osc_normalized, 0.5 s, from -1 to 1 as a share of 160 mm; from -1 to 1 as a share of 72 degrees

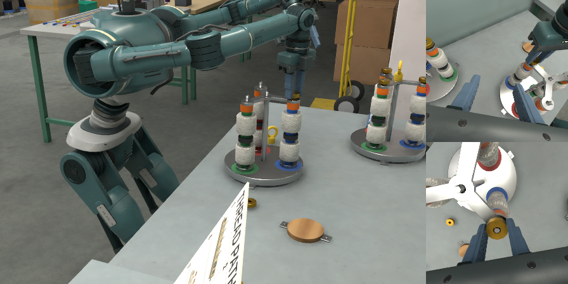R 527 36 258, 0 0 -100, 48 88 0, 31. L 523 226 356, 47 -57 -67, -77 -64 0, 55. Base. Camera 773 -1269 698, -32 85 -41, 94 35 0

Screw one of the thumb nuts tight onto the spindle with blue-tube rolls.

[0.002, -0.001, -0.001, -0.002, 0.002, -0.787, 1.00, 0.000, 0.000, 0.000, 0.000, 0.000, 0.000, 0.00, 0.000, 0.000, 0.000]
